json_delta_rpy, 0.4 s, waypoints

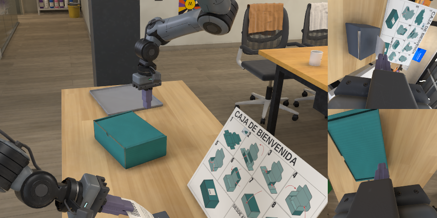R 428 -173 171, 0 0 -100, 56 -83 0, 0. L -144 -149 168, 33 -80 -50, 20 -46 86, 0. Base. Camera -777 -224 706, 91 -1 -42, 0 -100 2

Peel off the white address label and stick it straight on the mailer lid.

{"right": {"position": {"x": 0.1, "y": -0.2, "z": 0.0}}, "left": {"position": {"x": 2.0, "y": 0.0, "z": 4.0}, "rotation": {"roll": 0.2, "pitch": -0.5, "yaw": 0.5}}, "base": {"forward": 0.2, "left": -0.1, "turn_left": 0.0}}
